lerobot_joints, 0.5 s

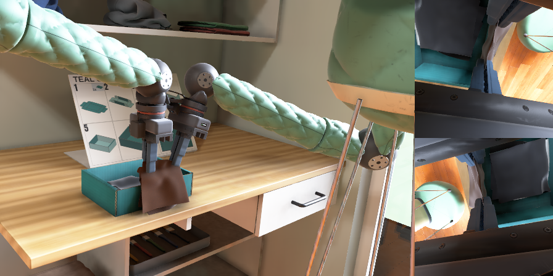R joints 16 23 -39 116 41 -95 -32, 588 -18 910, 4 34 -94, 99 -12 0, 3. L joints 72 35 -106 113 65 -72 -13, 599 57 907, 0 0 -100, -99 12 0, 3. Torso joints 884. Base. Camera -83 670 1221, 62 -74 -25, -75 -65 7
{"right_j1.pos": 16.5, "right_j2.pos": 23.1, "right_j3.pos": -39.5, "right_j4.pos": 116.0, "right_j5.pos": 41.0, "right_j6.pos": -94.6, "right_j7.pos": -32.2, "right_grip.pos": 2, "left_j1.pos": 72.2, "left_j2.pos": 35.0, "left_j3.pos": -105.9, "left_j4.pos": 113.3, "left_j5.pos": 64.7, "left_j6.pos": -72.5, "left_j7.pos": -12.8, "left_grip.pos": 3, "t1.pos": 884.4, "forward.pos": 0.0, "left.pos": 0.0, "turn_left.pos": 0.0}

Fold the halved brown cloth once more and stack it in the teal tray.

{"right_j1.pos": 18.6, "right_j2.pos": 22.5, "right_j3.pos": -38.9, "right_j4.pos": 111.9, "right_j5.pos": 42.0, "right_j6.pos": -93.6, "right_j7.pos": -34.5, "right_grip.pos": 0, "left_j1.pos": 72.5, "left_j2.pos": 33.6, "left_j3.pos": -105.6, "left_j4.pos": 108.8, "left_j5.pos": 66.5, "left_j6.pos": -71.3, "left_j7.pos": -15.5, "left_grip.pos": 1, "t1.pos": 885.0, "forward.pos": 0.0, "left.pos": 0.0, "turn_left.pos": 0.0}
